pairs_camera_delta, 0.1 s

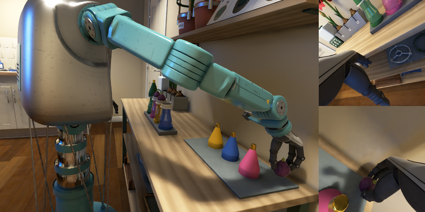R 397 191 582, -5 97 24, 99 1 17, 38, tips 15 19 124, 21 71 125, 4 71 125. L -339 48 1207, -5 97 24, -77 11 -63, 96, tips 15 12 123, 21 -106 124, 4 -106 125. Base. Camera 368, 5 -97 -24

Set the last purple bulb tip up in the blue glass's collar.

R: position x=-8 y=-49 z=+5 rotation rx=+0.5 ry=-1.0 rz=+0.1 grip=-15 thumb thumb_x=+0 thumb_y=+7 thumb_z=-1 index index_x=+0 index_y=-5 index_z=-1 middle middle_x=+0 middle_y=-1 middle_z=+0 | L: position x=+0 y=+0 z=+0
